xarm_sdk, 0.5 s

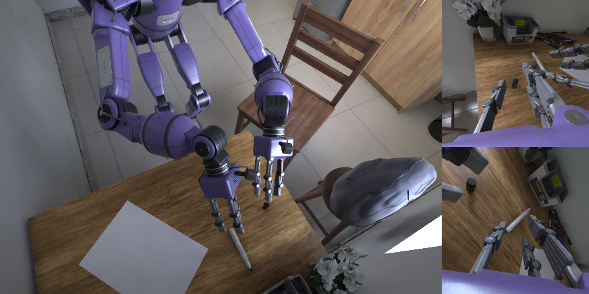R 868 -112 70, 67 0 -74, 53 -70 48, 42. L 842 28 80, 72 -35 -60, -17 -93 34, 43. Camera 968 -247 776, -41 26 -88, 45 89 6
right.set_servo_cartesian([868.3, -111.7, 69.9, 147.0, -27.6, 54.1])
right.set_gripper_position(282)
left.set_servo_cartesian([842.0, 27.8, 80.3, 150.7, -46.2, 11.8])
left.set_gripper_position(285)

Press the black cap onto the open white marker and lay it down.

right.set_servo_cartesian([885.0, -111.0, 50.1, 147.0, -27.6, 54.6])
right.set_gripper_position(198)
left.set_servo_cartesian([842.0, 27.7, 80.1, 150.7, -46.2, 11.8])
